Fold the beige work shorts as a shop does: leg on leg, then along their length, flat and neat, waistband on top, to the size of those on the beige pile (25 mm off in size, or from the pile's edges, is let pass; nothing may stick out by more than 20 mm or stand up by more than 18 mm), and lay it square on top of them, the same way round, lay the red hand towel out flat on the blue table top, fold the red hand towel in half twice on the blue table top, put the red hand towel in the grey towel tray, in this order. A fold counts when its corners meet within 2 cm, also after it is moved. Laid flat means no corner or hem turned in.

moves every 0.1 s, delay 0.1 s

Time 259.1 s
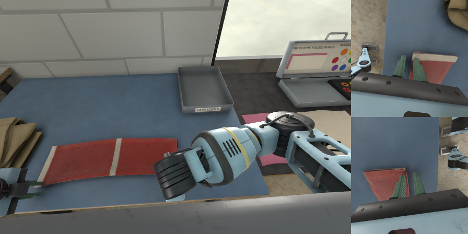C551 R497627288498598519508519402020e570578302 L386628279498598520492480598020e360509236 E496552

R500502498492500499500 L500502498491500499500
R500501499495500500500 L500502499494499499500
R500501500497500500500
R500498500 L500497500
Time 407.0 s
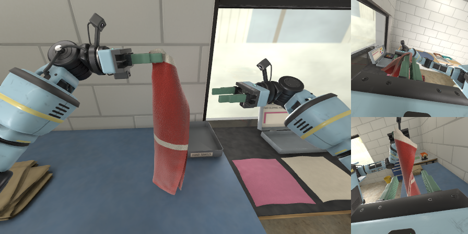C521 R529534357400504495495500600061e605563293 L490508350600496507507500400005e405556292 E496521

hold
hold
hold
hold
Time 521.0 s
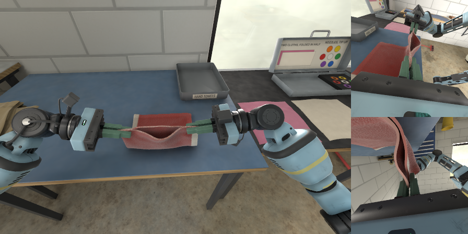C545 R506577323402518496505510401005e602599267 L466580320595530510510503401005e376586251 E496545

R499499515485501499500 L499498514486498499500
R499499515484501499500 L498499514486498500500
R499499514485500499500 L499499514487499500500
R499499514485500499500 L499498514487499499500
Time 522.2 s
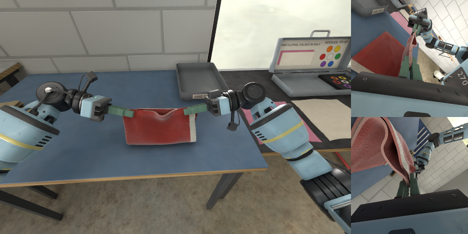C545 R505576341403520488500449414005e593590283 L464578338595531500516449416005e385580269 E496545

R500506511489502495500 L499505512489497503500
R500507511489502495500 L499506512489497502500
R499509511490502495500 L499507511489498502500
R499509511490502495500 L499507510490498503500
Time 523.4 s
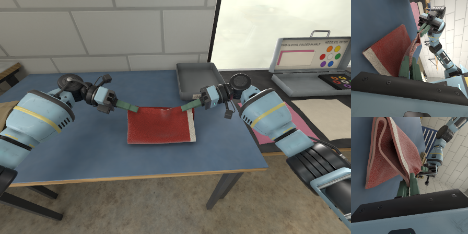C545 R504586354408534483481419444005e584581293 L463587351592539492529421446005e396573280 E496545

hold
hold
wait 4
R501503503498501499500 L500502503497499501500
R502505506495502498500 L501504506494498502500
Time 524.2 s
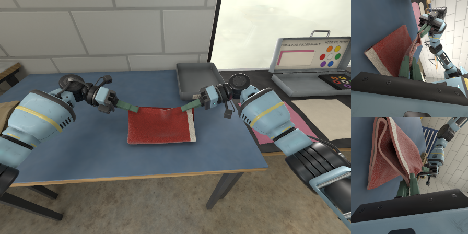C545 R504587354408535482480419446005e584581293 L463588351592539492530421447005e396573281 E496545

R502507507493503496500 L501506507493498503500
R502508508493503495500 L501507508492497504500
R502510508492503494500 L501508508491497504500
R503510509491503494500 L501509509491497504500
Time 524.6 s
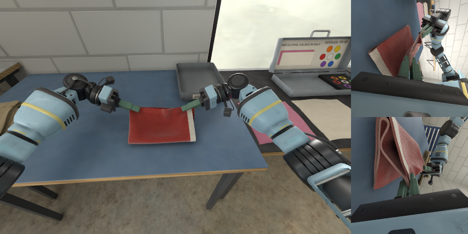C545 R505590357409538482473415455005e581578295 L464590355590543491535417457005e401570285 E496545

R502510508491504494500 L501510508490496505500
R502510508491504494500 L500509508490496505500
R502511508491504493500 L500509507491496505500
R501511507492504493500 L499509507491496505500
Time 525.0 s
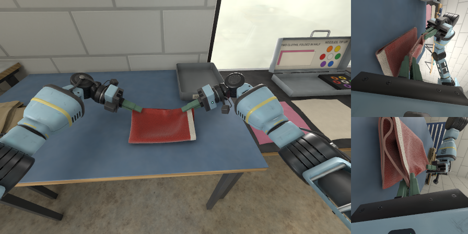C545 R506594361412543482464412468005e577575298 L464594358588547489542414471005e406568288 E496545

R501510506493504493500 L499509507492496504500
R501510506493504494500 L499509506492495504500
R501509505493504494500 L499508505492496504500
R501508504494504494500 L498507504493496504500
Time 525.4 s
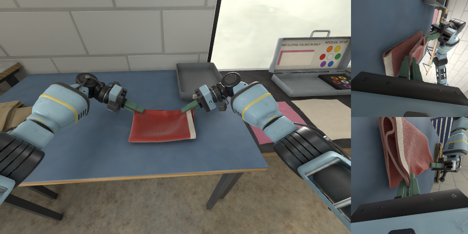C545 R506598363414548482456413478005e574573299 L464598360586550489548414482005e410566290 E496545

R502507504495503495500 L499506503494497503500
R502506503496502496500 L499505502495497503500
R501504502497502497500 L499503502
hold
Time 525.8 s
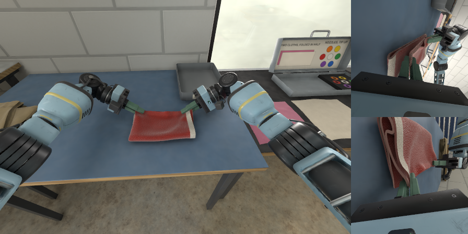C545 R506601365417552481449415487005e571570301 L464601362584553488552415493005e414564292 E496545

hold
R502500500
hold
R502500500501500500510 L498500500500500500510
R501500500500500500509 L499499500500500500509
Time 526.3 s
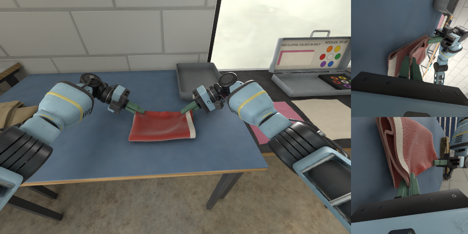C545 R506601365417553481449415488005e571571301 L464601362584553488552415493005e414564292 E496545

R500499501500500500510 L501498500500500500513
L502498500
R499499500 L502498501
L501498501
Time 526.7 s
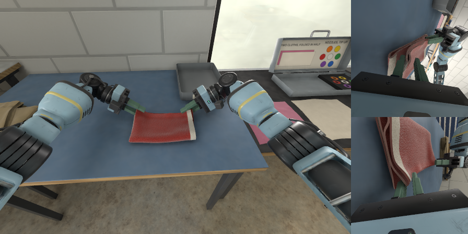C545 R506601365417552481449415488017e571570301 L464600362584553488552415493025e414564292 E496545

L500499500
R502500500 L497500499
R505500501 L495500500
R508500501 L493500500
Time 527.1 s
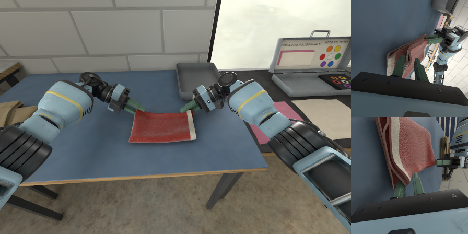C545 R506601365417553481449415488018e571570301 L464600362584553488552415493025e414564292 E496545

R510500501 L491500500
R512500502 L487500500
R514500502 L485500500
R516499503 L484499500
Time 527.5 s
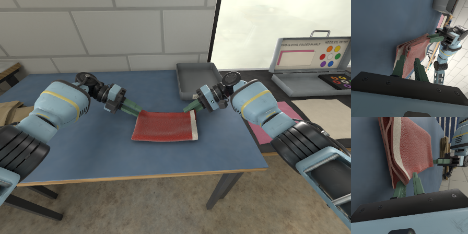C545 R510601366417552481449415488018e573570301 L460600362584553488552415493025e413563292 E496545

R517498503 L484498499
R516495502 L484495500
R514492502e509492501 L485492500
R512488502e508491502 L488488500
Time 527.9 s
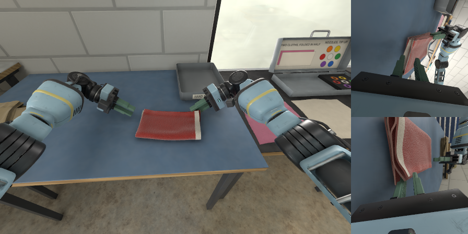C545 R517600367417552482449415488018e576568301 L452598362584553488552415493025e411560292 E496545

R510486502e507492502 L490487500
R506488501 L494487500
R504488501 L496488500
R502492500 L498493499
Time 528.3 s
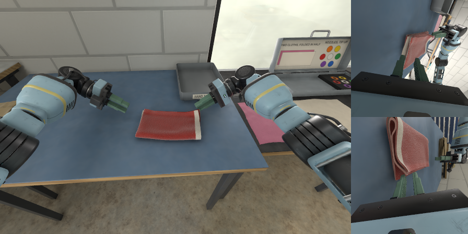C545 R521595367417553481449415488018e578565301 L449593362584553488552415493025e410558292 E496545

R501498500
hold
hold
R499498496500500497503
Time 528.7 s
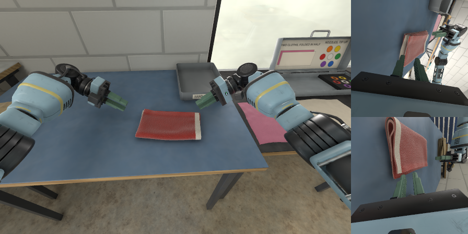C545 R522593367417553482449415488018e579565301 L448592362584553488552415493025e408558292 E496545

R498497492501501493506
R497496489502502491500
R497496488502502490505
R496496486502502489500
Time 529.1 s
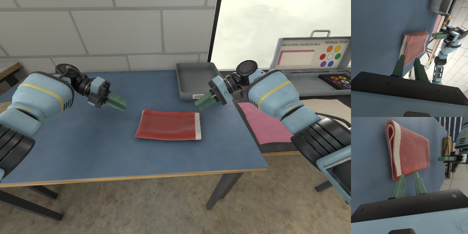C545 R521592364421560483442420488024e584566299 L448592362584553488552415493025e408558292 E496545

R495497485502503488504
R495497484502503488500
R495497483502503487506
R494498483502503485500
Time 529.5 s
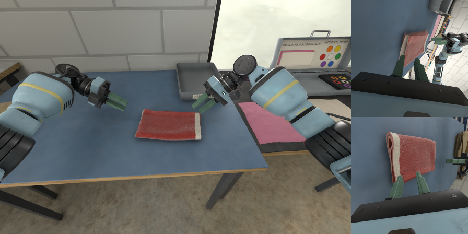C545 R519591357434575489426433488038e592565297 L448592362584553488552415493025e408558292 E496545

R493499482503503485503
R493500482502503484500
R492502480501504483503
R489503479501504483500e492487507
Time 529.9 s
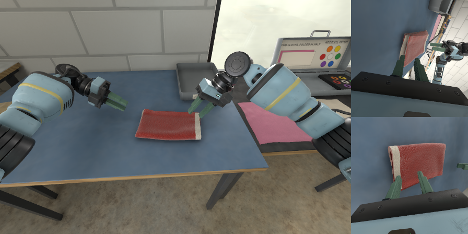C545 R516591350451587494414450490042e592563298 L448592362584553488552415493025e408558292 E496545

R488506478501504482500
R488507478501504482500
R488507479501504483505
R491507483501504483500
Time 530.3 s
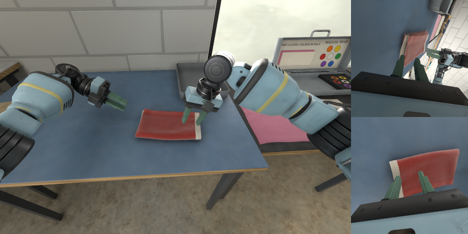C545 R511593341475597498403475495045e588558301 L448592362584553488552415493025e408558292 E496545

R495507488501504484500
R498507494500503488500
R500507498500502492500
R500508499
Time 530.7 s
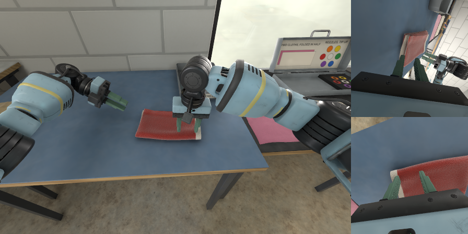C545 R509596336497600500400497501050e579555303 L448592362584553488552415493025e408558292 E496545

R500508499
R500508500
R500508500
R500507500
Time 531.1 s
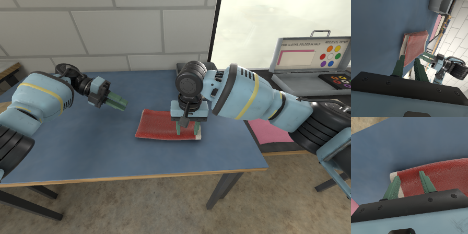C545 R509600335500600500400500502050e578557303 L448592362584553488552415493025e408558292 E496545

R500506500
hold
hold
hold
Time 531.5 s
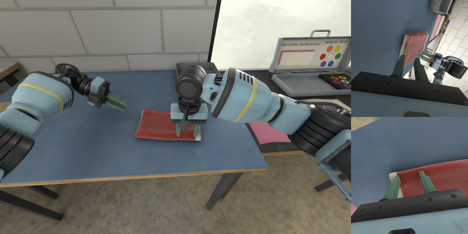C545 R509602335500600500400500502050e578558303 L448592362584553488552415493025e408558292 E496545

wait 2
R500500501
R500500502
R500500503
R500501503
R500501503
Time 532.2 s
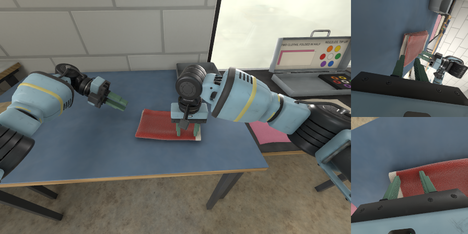C545 R509602336500600500400500502050e578558303 L448592362584553488552415493025e408558292 E496545

R500501504
R500500504
R500500504
R500500503
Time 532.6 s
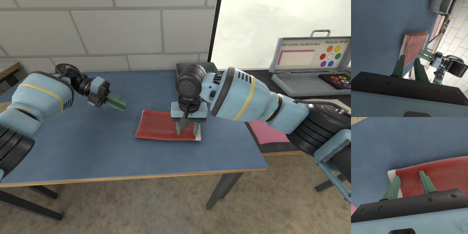C545 R509602338500600500400500502050e577558303 L448592362584553488552415493025e408558292 E496545

hold
R500500501
hold
hold
hold
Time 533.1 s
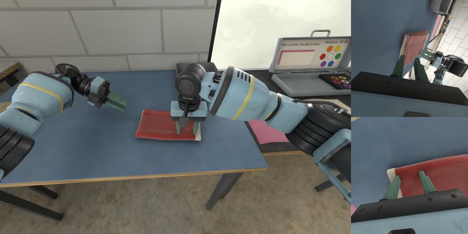C545 R509602339500600500400500502050e576557304 L448592362584553488552415493025e408558292 E496545

R501498500 L507498499501499504507
R501495500 L514497498501499508516
R502492499 L519497496501499510500
R502492498 L522497495502498512511
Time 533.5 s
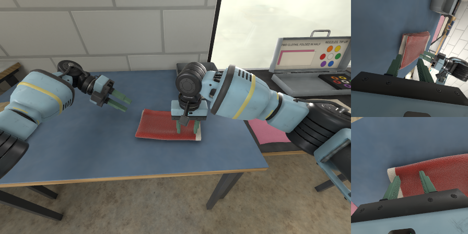C545 R509601339500600500400500502050e577557304 L452591361580559489559419493041e405559290 E496545

R504491498 L524497494502498513500
R504491497e506493500 L525497494502498514511
R505491496500500502500 L526499494502498516500
R506492495500500505503 L527501494502498517508
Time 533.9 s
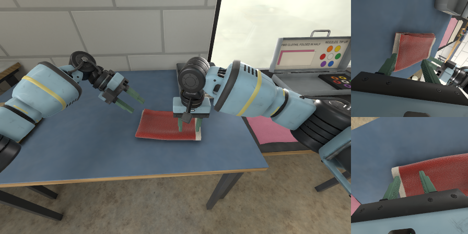C545 R511596337499600500400499502050e580554303 L464590358564576494576435492063e403557290 E496545

R509492491500499510500 L528502493501498518500
R512492486500498514505 L529504492501498518509
R516492481501498516500 L530505492501498519500
R518491477501498516503 L530506492501499519509
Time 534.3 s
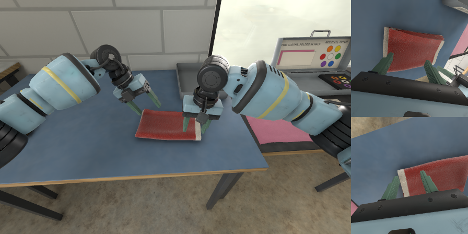C545 R515593333484599500401484500055e589557300 L475591355545589497589455494080e408553292 E496545

R520492473501498516500 L528506492501499520500
R521493471500498516500 L524507493501498520508
R521494470500498517500 L519507495501498520500
R519495471501498516505e543504462 L515507497501499518503
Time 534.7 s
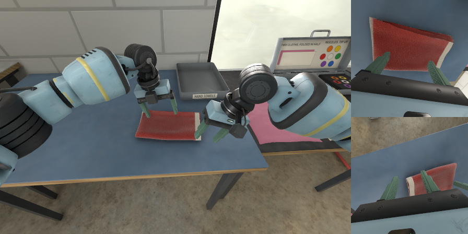C545 R523590321461592501408461496058e608561289 L486594352517598499598482495097e422547297 E496545

R516497473501499515500e539501461 L510507499501500513500
R513498475501500515503 L506507500501500508500
R510499476502500515500 L504509500500499504500
R509500477503500514500 L505510500
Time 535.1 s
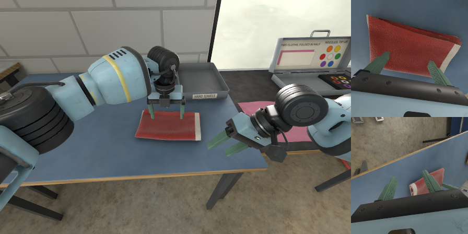C545 R530589309441581503419441495066e625563272 L490597352500600500600500496100e434544298 E496545

R509501479502500512500 L504511500500500500500
R508502481502501511504 L503510500
R506503482502501510500 L501509501
R505502485501500508500 L501507500
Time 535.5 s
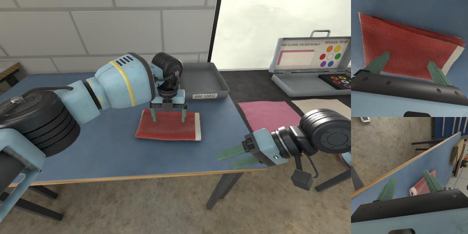C545 R534590299426567507432427493070e638559253 L492602352500600500600500496100e437546298 E496545

R503501492 L501504500
R501501497500500501500 L500502500
hold
hold
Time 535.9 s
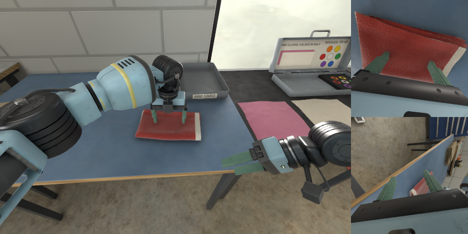C545 R534590297424565507435424492070e639557249 L492603352500600500600500496100e437547298 E496545

hold
L500501500
L500502500
L500502500
L500502500
L500502500
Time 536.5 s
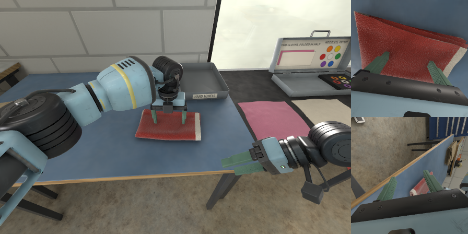C545 R534590297424565507435424492070e639557250 L492604352500600500600500496100e437547298 E496545

L500503500
hold
L500502500
L500502500
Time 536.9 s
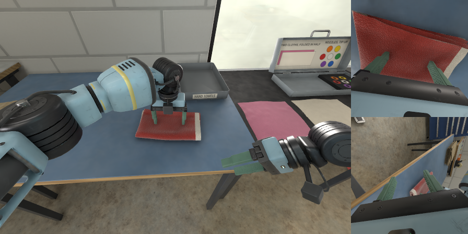C545 R534590297424565507435424492070e639557250 L492604352500600500600500496100e437548298 E496545

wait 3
L500501500
hold
L500502500
hold
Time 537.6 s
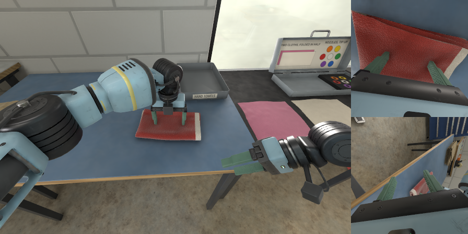C545 R534590297424565507435424492070e639557250 L492605352500600500600500496100e437548298 E496545

L500502500500501500500
L501501500500504500500
L501501500500506500500
L501502500500506500500
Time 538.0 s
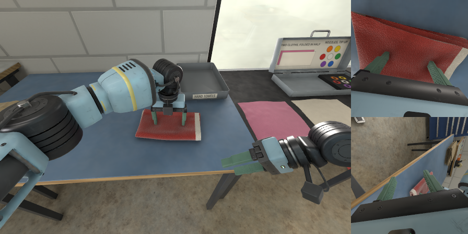C545 R534590297424565507435424492070e639557250 L492605352500600500600500493100e437548298 E496545

L501502500500507500500
L502501499500508500500
L502501498500509500500
L502502498500509500500
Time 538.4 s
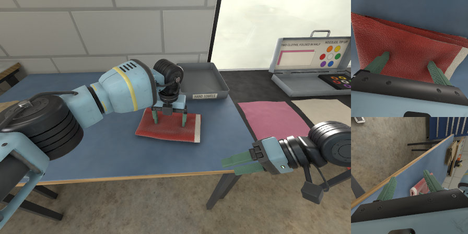C545 R534590297424565507435424492070e639557250 L492606352500600500599500484100e437548298 E496545

L502502498500510500500
L502502497500511500500
L502501497500511500500
L502501496500511499500
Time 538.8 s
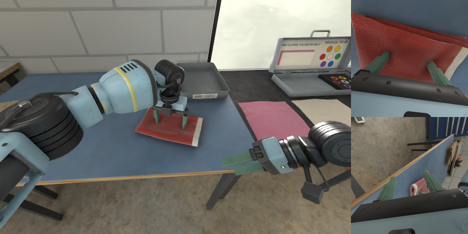C545 R534590297424565507435424492070e639557250 L493606351500600501595501468100e437548298 E496545

L503502496499511499500
L503502495499511500500
L503502494500512500500
L503502494500513500500
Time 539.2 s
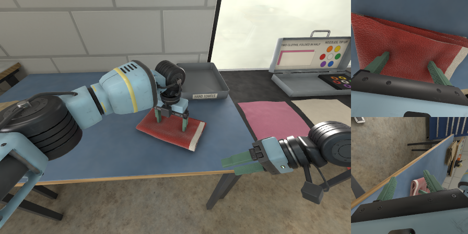C545 R534590297424565507435424492070e639557250 L494606349500600500589500454100e436548298 E496545

L503502493500513500500
L503502492500512500500
L502502492500512500500
L503502492499513500500
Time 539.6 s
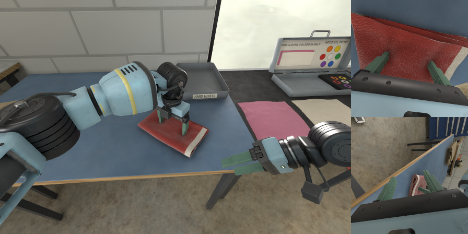C545 R534590297424565507435424492070e639557250 L495606347500600501580501441100e435548298 E496545

L503502492499513500500
L504502491500513500500
L503502490500513500500
L503502489499513500500
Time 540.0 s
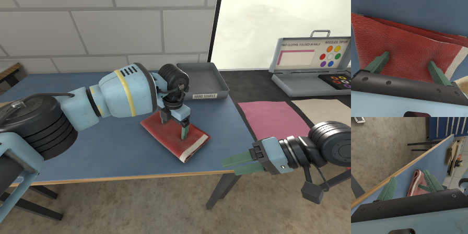C545 R534590297424565507435424492070e639557250 L496606343500600501566501425100e434549298 E496545

L503502489499513500500
L503502489500513500500
L503502489500512500500
L503502489499512500500
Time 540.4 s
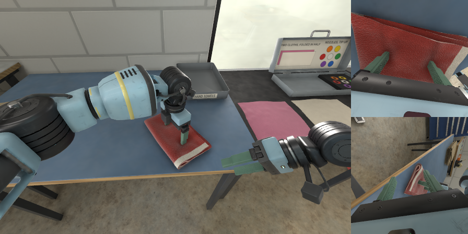C545 R534590297424565507435424492070e639557250 L497606339500600501552501414100e432549298 E496545

L503502488499512500500
L503502488499512500500
L502502488500511500500
L502502489500511500500
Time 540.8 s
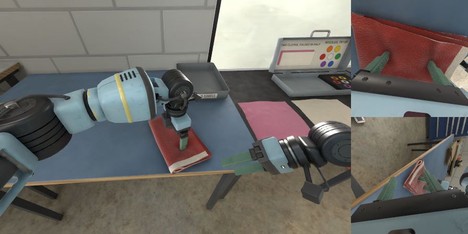C545 R534590297424565507435424492070e639557250 L499606335500600500538500408100e431549298 E496545

L502502489499510500500
L503502489499510500500
L503502489499509500500
L502502489500509500500
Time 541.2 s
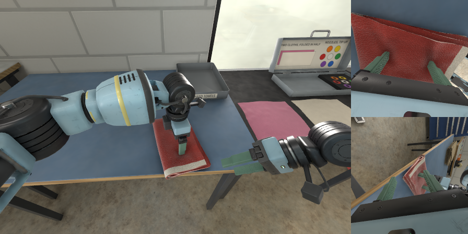C545 R534590297424565507435424492070e639557250 L499606331500600500524500403100e430549298 E496545

L502502490500509500500
L502502490499508500500
L502502491499507500500
L502502491499506500500
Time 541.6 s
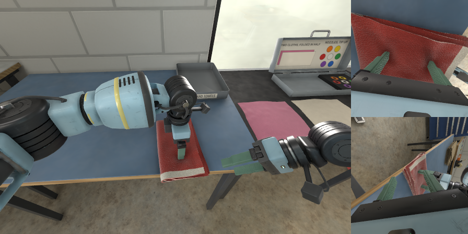C545 R534590297424565507435424492070e639557250 L500606327500600501512501401100e429549298 E496545

L501502493500505500500
hold
hold
hold
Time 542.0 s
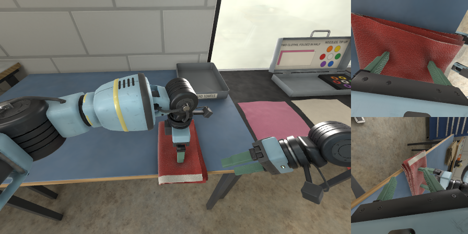C545 R534590297424565507435424492070e639557250 L501606324500600501506501400100e429549298 E496545

hold
R499500500500500500504
R495500500501499501500
R491500499502497501505
R489501498503496501500
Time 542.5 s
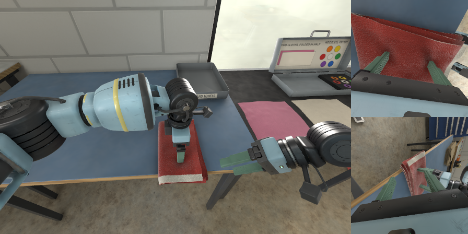C545 R533590297423564506436424491079e639558250 L501606324500600501506501400100e429549298 E496545

R487501498503496500505
R486502497503496501500
R486502497504495501504
R486503497504495501500
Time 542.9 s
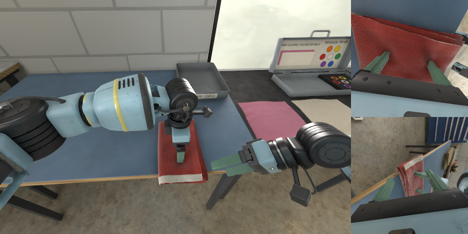C545 R527591296422563504437424483088e636562254 L501606324500600501506501400100e429549297 E496545

R486504497504495501500
R486506498504495501500
R487506498504495501500
R488506498503496501500
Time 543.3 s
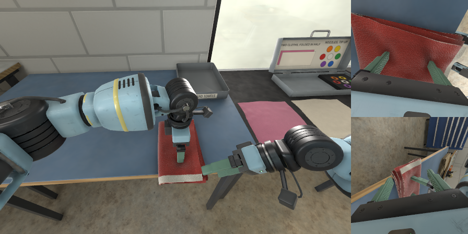C545 R521593295421562502440425473088e632568259 L501606324500600501506501400100e429549297 E496545

R489506499502498500503
R489507499501499500500e493506508
R490507500
R492507501
